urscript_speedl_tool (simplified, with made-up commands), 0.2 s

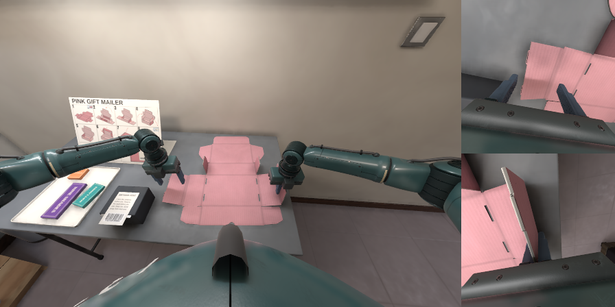R 196 537 340, -1 100 0, 100 1 0, 3. L -235 505 363, 9 100 0, 100 -9 1, 80. Base. Head 0 44. Camera 565, 0 69 72, 100 0 0

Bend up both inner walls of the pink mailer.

right: speedl(in_tool([0.000, 0.000, 0.000, 0.00, 0.00, 0.00]), a=5)
right: rq_move(255)
left: speedl(in_tool([0.006, -0.068, 0.034, 0.00, 0.00, 0.00]), a=5)
left: rq_move(162)
set_base([0.000, 0.000, 0.00])
set_head([0.00, 0.00])
